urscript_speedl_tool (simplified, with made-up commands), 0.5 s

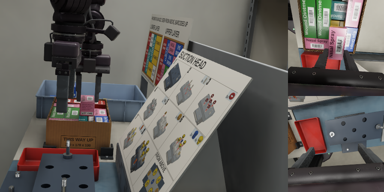R -145 189 761, 0 100 0, 8 0 -100, 110. L -136 246 1032, 1 100 1, 99 -1 14, 38. Base. Camera 409, 2 22 98, 100 -9 0

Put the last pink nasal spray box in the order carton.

right: speedl(in_tool([0.000, 0.000, 0.000, 0.00, 0.00, 0.00]), a=5)
right: rq_move(0)
left: speedl(in_tool([-0.004, -0.001, 0.050, 0.00, 0.00, 0.00]), a=5)
left: rq_move(180)
set_base([0.000, 0.000, 0.000])
